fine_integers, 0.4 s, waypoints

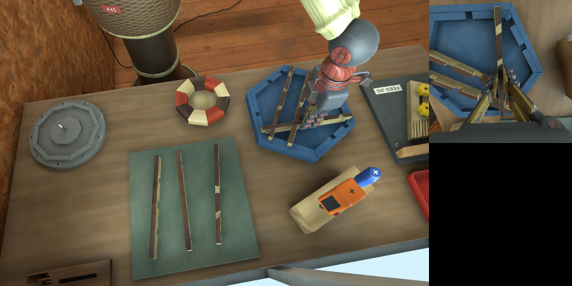R 511 656 59, 2 1 -100, 95 31 2, 11. Camera 898 464 702, -40 -8 -91, -14 99 -2
51142,65601,5869,18452,25328,291,1104

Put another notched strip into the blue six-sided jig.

51147,65580,5733,18506,25354,221,2603
